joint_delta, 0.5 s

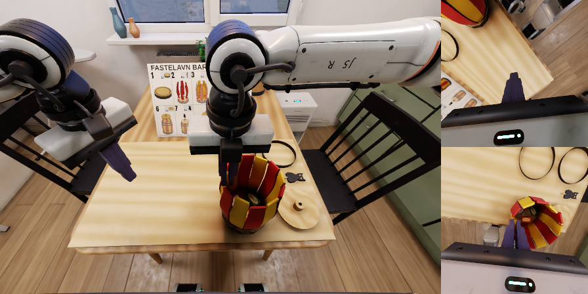R joints 102 18 -89 111 -77 90 93, 342 -16 208, 0 0 -100, 3 -100 0, 5. L joints 87 55 -72 126 -82 103 -50, 356 214 206, 0 0 -100, -86 52 0, 0. Torso joints 323. Base. Head 0 49. Camera 148 0 539, 66 0 -75, 0 -100 0

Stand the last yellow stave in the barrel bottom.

R491500492503488492502519 L500500500499500500499500 B500500500 E499500
